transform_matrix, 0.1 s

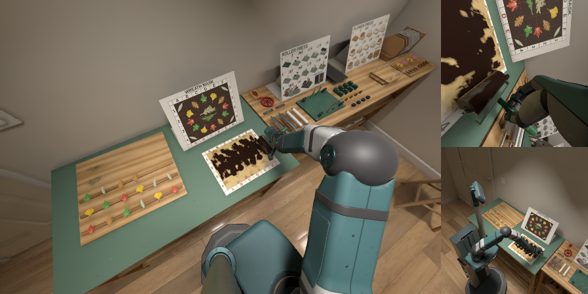R 473 475 78, 57 -2 -82, 4 100 0, 10, tips 14 33 124, 23 58 125, 6 59 125. Base. Head 58 60. Camera -23 230 788, 26 42 -87, 85 -53 0
matrix: -0.818 0.036 0.575 0.473 0.028 0.999 -0.022 0.475 -0.575 -0.002 -0.818 0.078; gripper: 0.010; thumb: 0.014 0.033 0.124; index: 0.023 0.058 0.125; middle: 0.006 0.059 0.125
base: 0.000 0.000 0.000
head: 1.012 1.047

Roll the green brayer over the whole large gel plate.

matrix: -0.822 0.035 0.568 0.450 0.028 0.999 -0.021 0.457 -0.569 -0.002 -0.822 0.086; gripper: 0.000; thumb: 0.016 0.055 0.116; index: 0.022 0.046 0.121; middle: 0.005 0.048 0.120
head: 1.010 1.047
